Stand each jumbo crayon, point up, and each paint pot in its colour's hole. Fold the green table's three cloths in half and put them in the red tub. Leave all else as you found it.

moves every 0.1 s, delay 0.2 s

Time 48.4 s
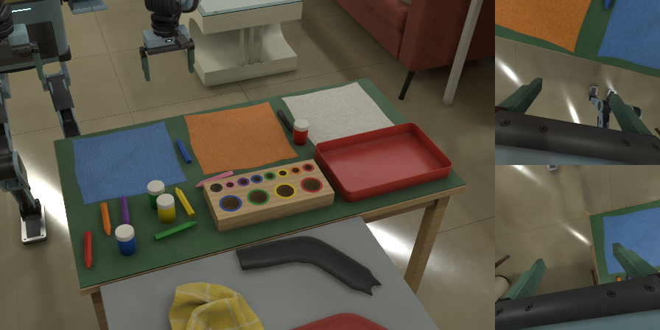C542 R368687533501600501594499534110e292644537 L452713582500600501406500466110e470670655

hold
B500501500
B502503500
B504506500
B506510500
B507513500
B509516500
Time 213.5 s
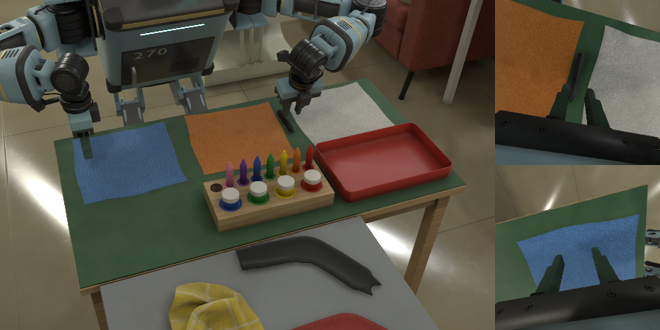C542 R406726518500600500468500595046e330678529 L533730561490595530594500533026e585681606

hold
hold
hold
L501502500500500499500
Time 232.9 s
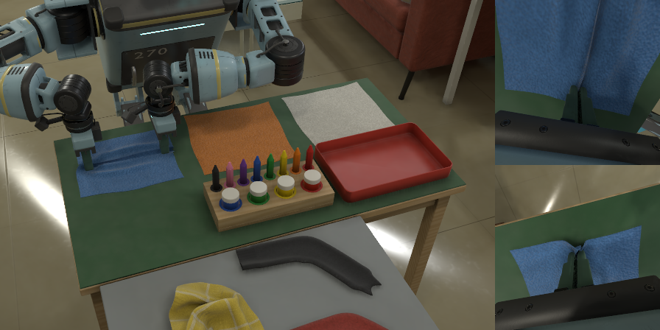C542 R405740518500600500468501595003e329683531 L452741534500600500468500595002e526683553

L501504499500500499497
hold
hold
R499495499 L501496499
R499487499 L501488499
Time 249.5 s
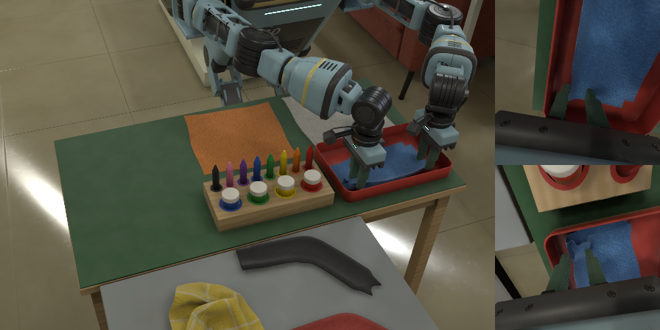C542 R569733499500600500466500594026e508674546 L615733517500600500466500594028e631680592

R498470507 L499470507
R496471510500500500508 L497471510500500500507
R495475512 L496475512
R495480511500500500503 L496479511500500500504
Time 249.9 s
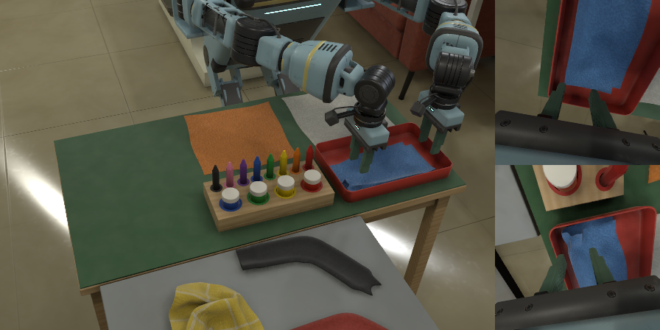C542 R569720501499600500466500594045e507667546 L615721520499600500466500594045e633674594

R496486509 L497485509
R498490506 L498490507
R499495503 L499495503
R500498501
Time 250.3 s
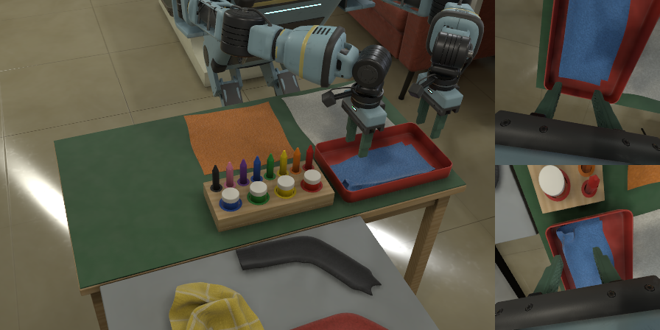C542 R567712506499600499466500594050e501660544 L614713524500600500466500594050e636670596

R500500500 L499500500
hold
hold
R499501503500496500500 L499501503
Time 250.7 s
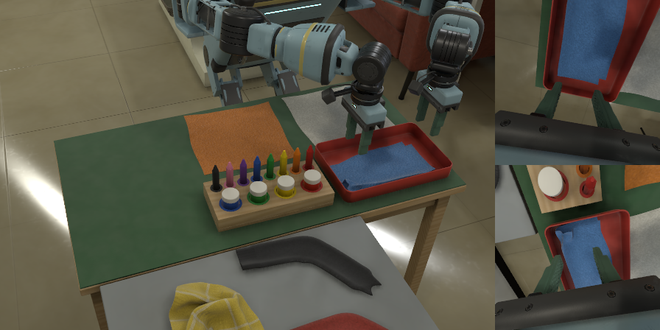C542 R567711506499600500466500594050e500659544 L613712525500600500466500594050e636670597

R497501506500491500500 L498502506
R496500509500486500500 L497502509
R496500511501483500500 L496502511
R495501512501482500500 L496503513
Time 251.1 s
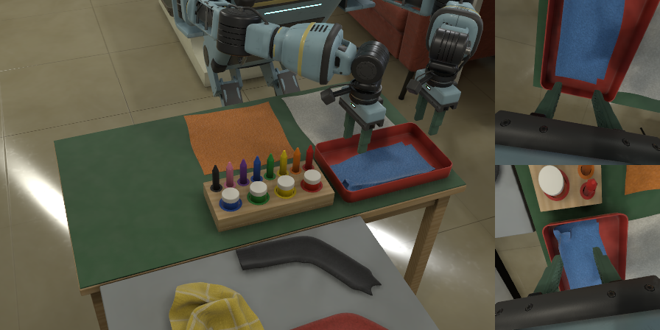C542 R566711508499600500458500591050e498659544 L613712526500600500466500594050e638670598

R495501512500482500500 L496503512500500500497
R495501512500482500500 L496503512500500500497
R495501512500482500500e490496498 L496503512e507500506
R495501512500482500500e490496498 L497503512e507499506
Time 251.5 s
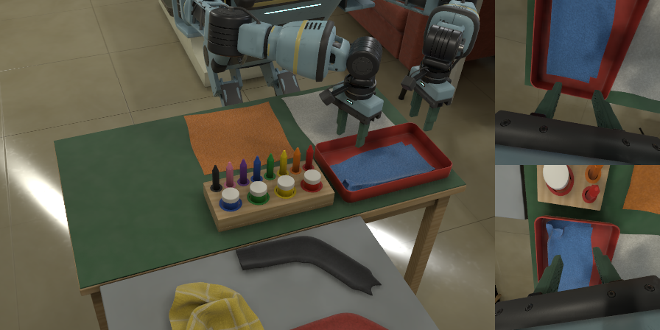C542 R564712513500600500435500576050e493658542 L611713532500600500466500594047e641671601

R495501512501482500497e491498498 L496502512e507499507
R495500511501482500500 L496502512
R495501512500482500500 L496502512
R495501512500482500500 L496503512
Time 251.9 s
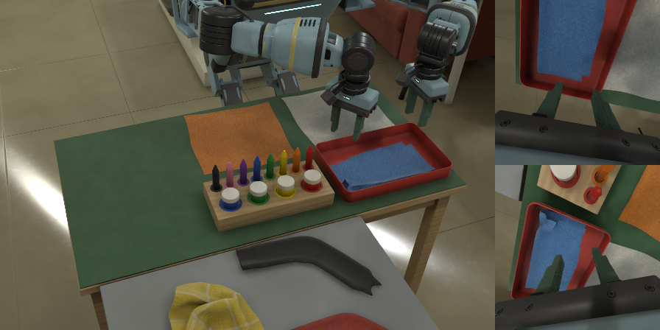C542 R562712518500600500417500555047e489657541 L609715537500600500466500594047e645671604

R495501511500482500500 L496503512
R495501512500482500500 L496503512
R495501512501482500500 L496503512
R496501512501482500500 L496503513
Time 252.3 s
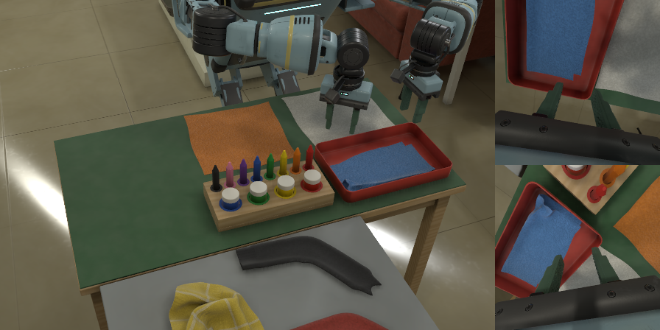C542 R559712524500600499405500530047e485657540 L607716542500600500466500594047e647672606

R496501512500482500500 L496502512500500500497
R495501512500482500500 L496502512
R495501512500482500497 L496503512
R495502512500482501500 L496503512
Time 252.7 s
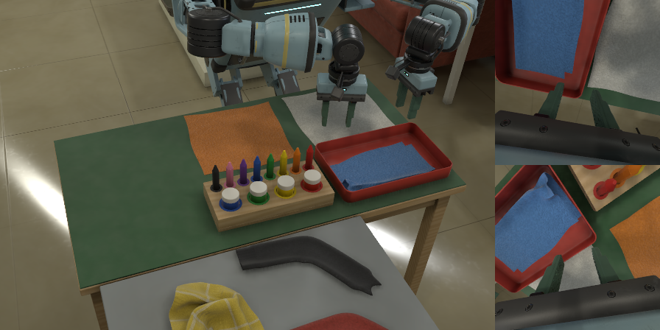C542 R558713529501600500400501503047e482657539 L606717548500600500466500594044e650673609

R495502512500482501500 L496503512
R496502512501482500500 L496503512
R496502512501482500500 L496502512
R496503512500482500500 L496502512
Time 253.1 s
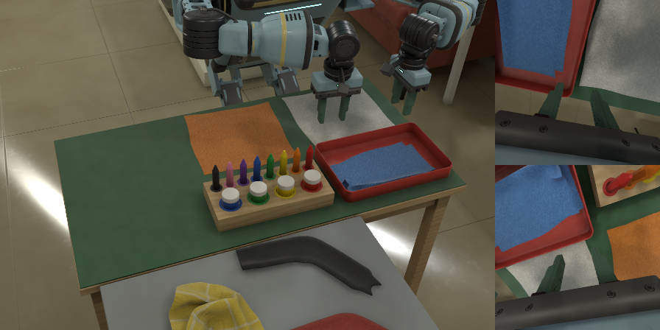C542 R555713534500600499403500475044e479658539 L604718553500600500466500594044e652674612

R496504512500482500500 L496503512
R497504513500482500500 L496503512e502498503
R497504513500482500500e498499500 L496502512501500500497
R497504512500482500500 L496502512501500500497
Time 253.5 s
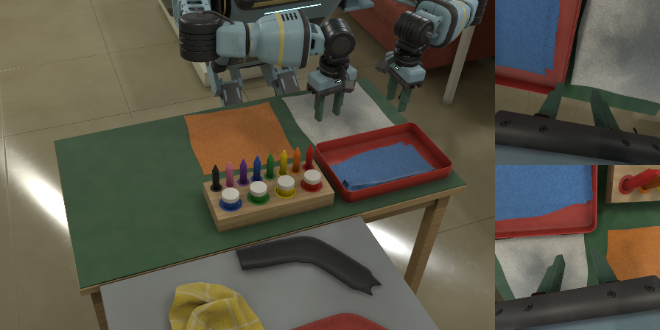C542 R554715540500600500414500449044e477659538 L602720559500600500466500594044e654675614

R497504512500482500497 L496503512
R497506513501482500497 L496504512
R497505513501482500500 L496503512
R497505513500482500500 L496503512
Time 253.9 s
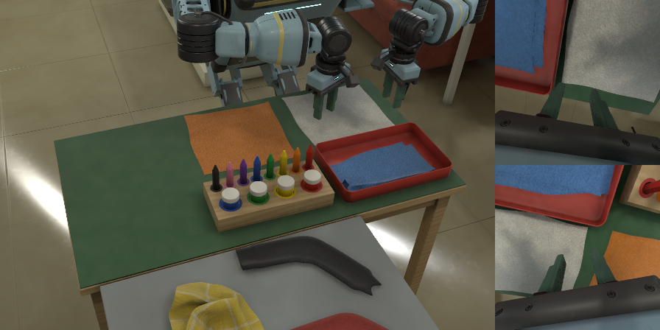C542 R552717545500600500431500428041e476660538 L600721564500600500466500594041e655675616

R497505513500482500500 L496502512
R497505513500482500500 L496502512
R497504512500482500500 L496503512
R497505513500482500500 L496503512
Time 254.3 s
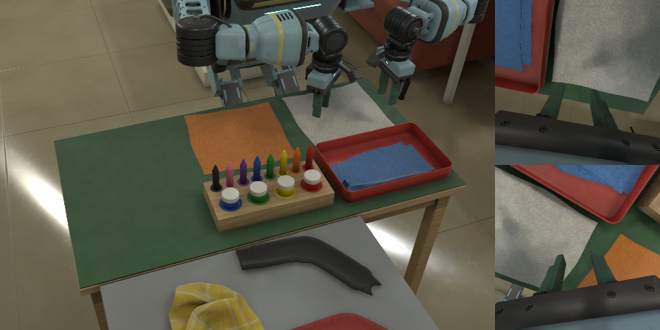C542 R551719551500600500453500412041e475662538 L598722569500600500466500594041e657676618

R496505513500482500500 L496503512
R497505513500482500500 L496503512
R497505512500482500500 L496503512500500500497
R497505512500482501500 L496502512
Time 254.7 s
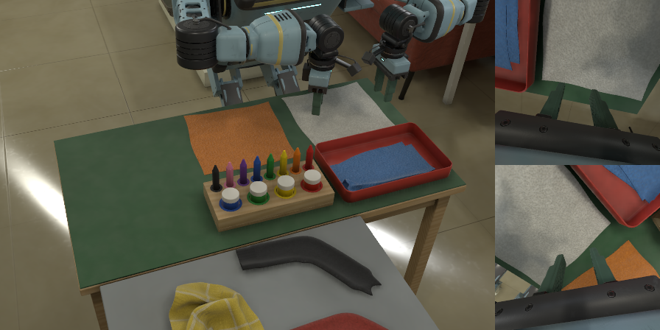C542 R550721557501600500479500402041e475663537 L597723574500600500466500594041e658676620

R497505513500482501500 L496502512
R497505513500483500500e501500500 L496503512
R497505513501483500497 L496503512
R497504511500484500500 L496502511
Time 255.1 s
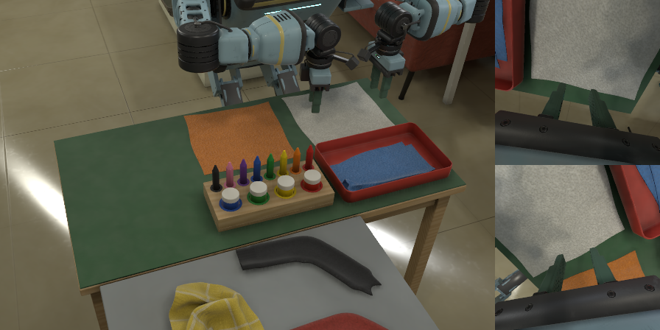C542 R548723562500600500507500400041e476665537 L595724580500600500466500594038e659677621

R498503509500487500500 L497502509
R498502507500490500500 L498502506
R499502505500493500500 L499501504
R499501503500496500500 L499501502
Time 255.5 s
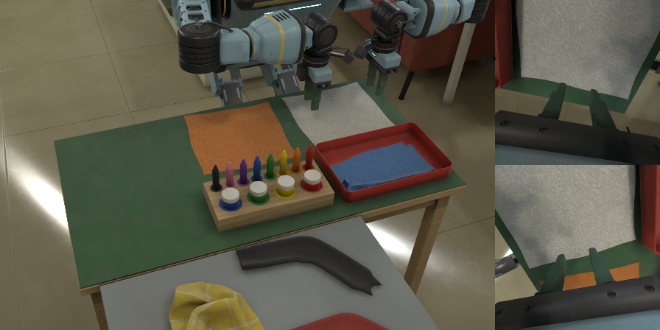C542 R547725567500600500529500404038e476666537 L593725584500600500466500594038e659678623

hold
R500500500 L500500500
hold
R500501500 L500501500e500496500
R500506500 L500506501500500499500
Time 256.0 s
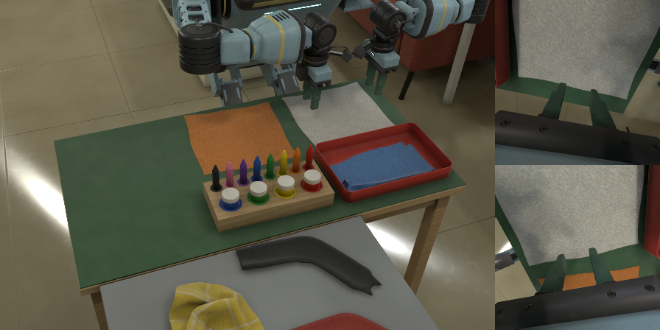C542 R547725568500600500533500406038e476666537 L593726585500600500466500594038e660678623

R499512499 L500512501
R499518499 L500518501
R499522499 L500522501500501500500
R499520499501500500500 L500521501
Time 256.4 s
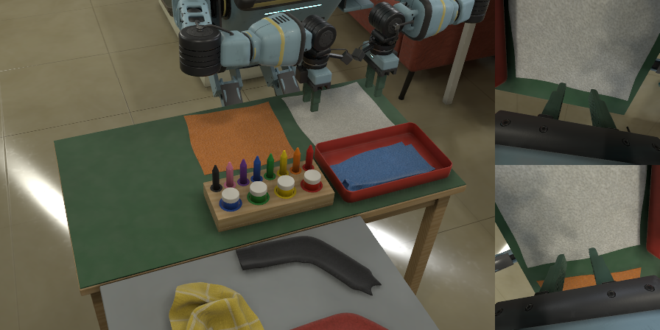C542 R547728568500600500533500406038e476668537 L593728585501600500466500594038e660678623

R499517499 L500518500
R499513499e500504500 L500514500
R500509500 L500510500
R500504500
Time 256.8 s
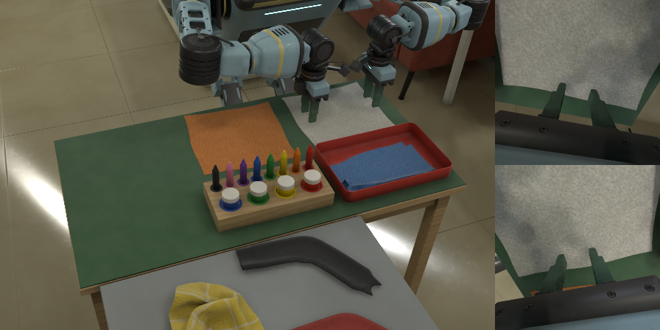C542 R546737567500600501533501406038e476673536 L593737585501600500467500594038e660683623

L500501501
R500500500
L500500500
hold
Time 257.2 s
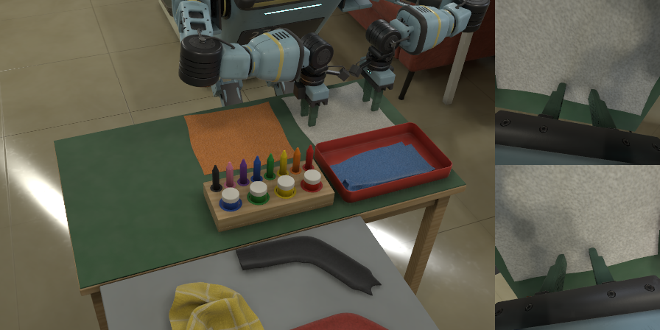C542 R546739567500600501533501406038e476674536 L593740586501600500467500594038e660685623

R500501500 L500501500
R500503500 L500502500
R500503500 L500503500
R500503500 L500503500
R500503500 L500503500
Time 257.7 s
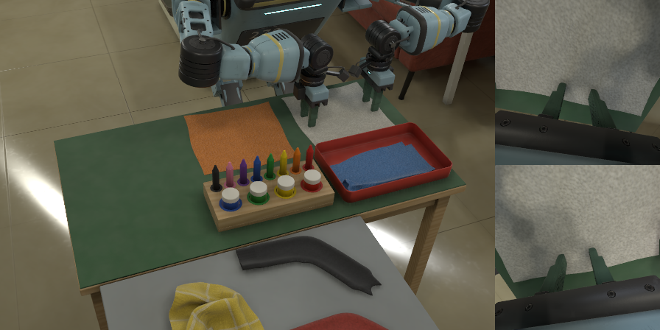C542 R546740567500600501533500406038e476674536 L593740586501600500467500594038e659685623

L500503500
L500504500500500500500
R500503500500500500495 L500503500500500500495
hold
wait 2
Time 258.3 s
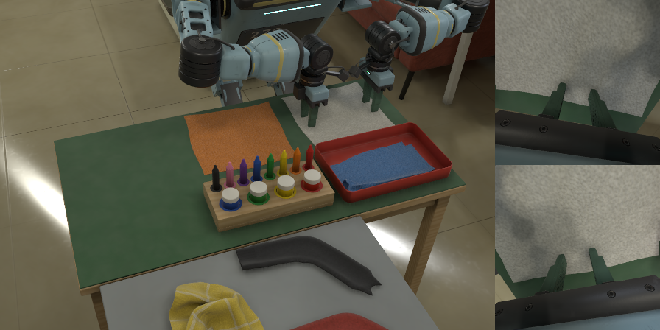C542 R546740567500600500533500406037e476674536 L593740586501600500467500594034e659685623

R500503500500500500495 L500503500500500500495
hold
R500503500500500500495 L500502500500500500494
hold
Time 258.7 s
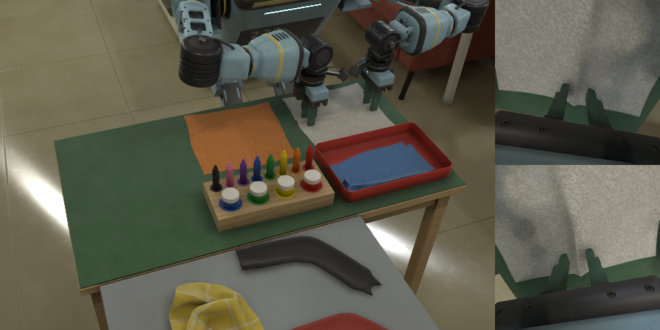C542 R546740567500600500533500406029e476674537 L593740586501600500467500594029e659685623

R500502499500500500495 L500503500500500500495
hold
R500503499500500500495 L500503500500500501495
hold
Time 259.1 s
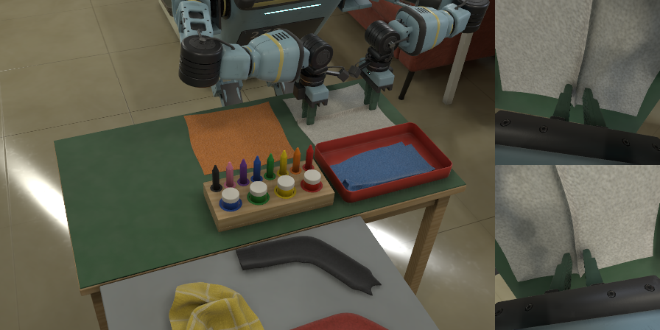C542 R546740567500600500533500406020e476674536 L593740586501600500467500594019e659685623

R500503500500500500495 L501503500500500500496
hold
R500503500500500500497 L500503500500500500497
hold
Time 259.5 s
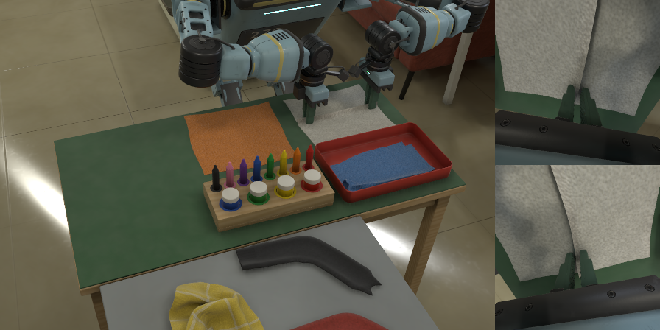C542 R546740567500600500533500406010e476674537 L593740586501600500467501594011e660685623

R500503499500500500504 L500503500501500500503
hold
hold
hold
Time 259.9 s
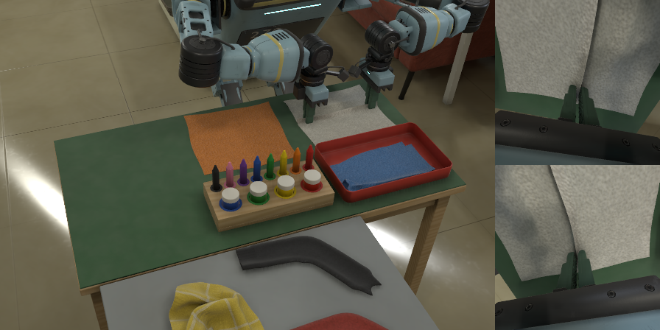C542 R546740567500600500533500406005e476674536 L593740586501600500467501594007e659685623

R500503500500500500497 L500502500500500500497
hold
L500503500
R500503500500500500505 L500503501500500501505
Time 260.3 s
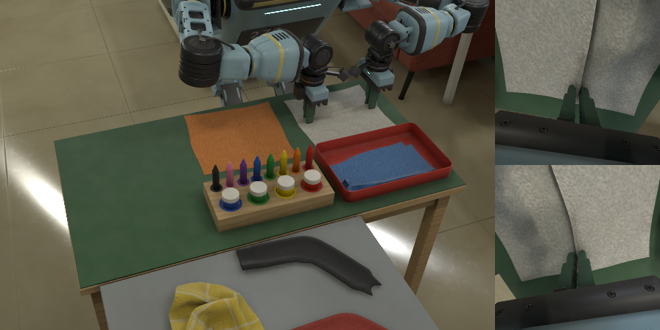C542 R546740567500600500533500406003e476674537 L593740585501600500467501594003e659685623

R500503500500500500497 L500503501500500501497
R499503500501500500497 L500503501501500500497
hold
hold
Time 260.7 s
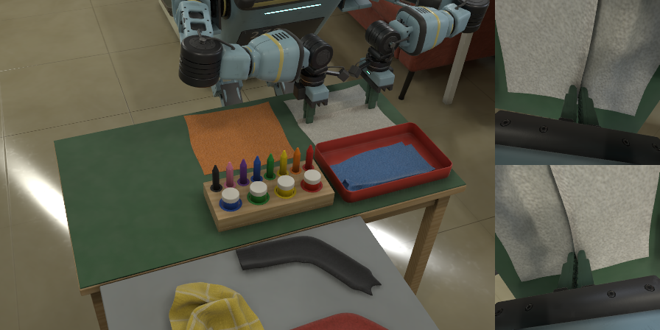C542 R546740567501600500533500406002e477674537 L593740586501600499467501594003e660685623

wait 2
R500496500500500501500 L500495500
R500488500 L500487500
R500478500 L500478500
R499473500 L500472501
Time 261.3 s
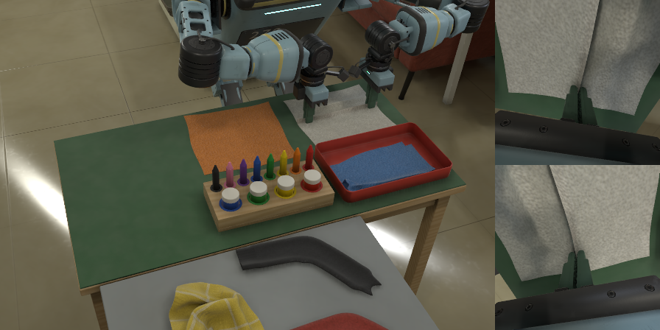C542 R546739567500600501533501406002e476674536 L593740586501600500467500594002e659685623

R500470500 L500470501
R500471499 L500470500
R500471499 L500470500
R500471500 L500470500e499481499
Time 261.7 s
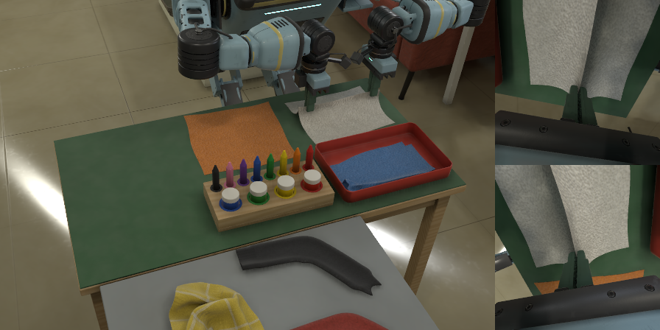C542 R546728567500600501534501406002e476668537 L593728586501600500467500594002e660680623

R501471500 L500470500
R501472498 L500471498
R502476493 L502476492
R503481486 L504482485500500501500
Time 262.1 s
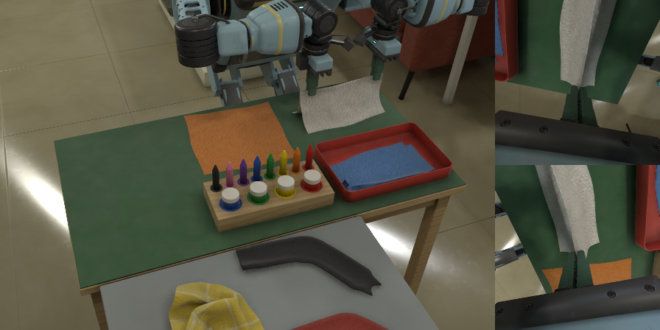C542 R546715567500600501533500406002e475661538 L593715586501600500467500594002e659672622

R505492479e499496501 L506493478
R507502475 L507502474
R506506475 L506507475
R505505479499500500500 L505507479499499500500
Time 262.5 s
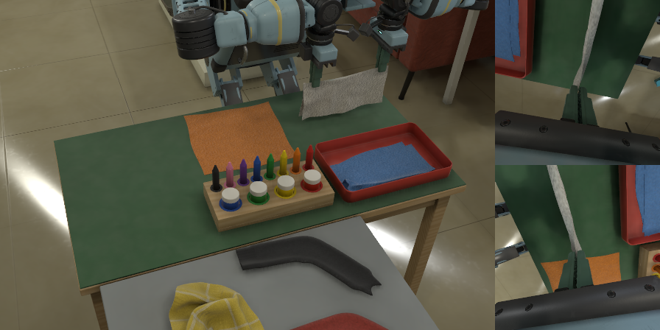C542 R548707562500600501534501406002e475658539 L595707580500600500467500594002e658669620

R504504485 L504505484
R503503490 L503503489
R501502495 L501501494500500500500
R500501498
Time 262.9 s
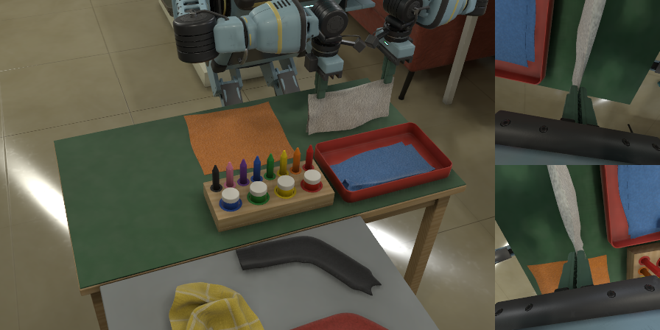C542 R550709552500600500534500406002e475660538 L597710570500600500466500594002e656671617

hold
L500500501
hold
hold
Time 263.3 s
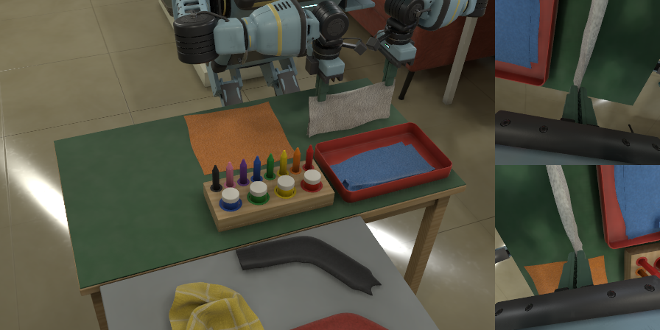C542 R550710551500600500534500406002e475660538 L597710569500600500466500594002e655671616

hold
hold
hold
hold
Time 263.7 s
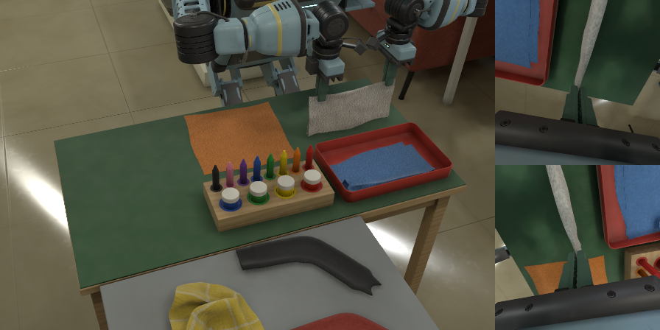C542 R550710551500600500534500406002e475660538 L597710569500600500466500594002e655671616

hold
hold
hold
hold
